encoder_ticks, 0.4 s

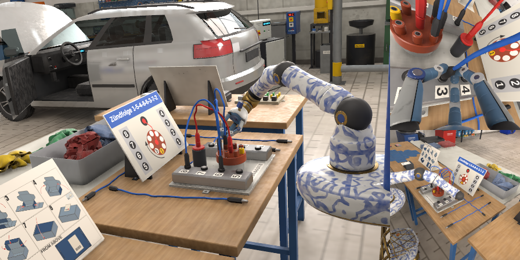R joints 38 68 -16 54 66 94 -42, 590 -242 931, 36 77 -53, 92 -40 4, 7, tips 0 -24 146, 5 3 148, -5 2 147. Torso joints 542. Base. Camera -21 1356 1496, 40 -86 -30, -91 -40 -9
2477,2821,1869,2664,2798,3120,1565,7,0,-24,146,5,3,148,-5,2,147,542,0,0,2048

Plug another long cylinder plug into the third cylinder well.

2477,2833,1871,2663,2796,3109,1556,29,0,2,132,-29,-16,116,28,-16,117,542,0,0,2048
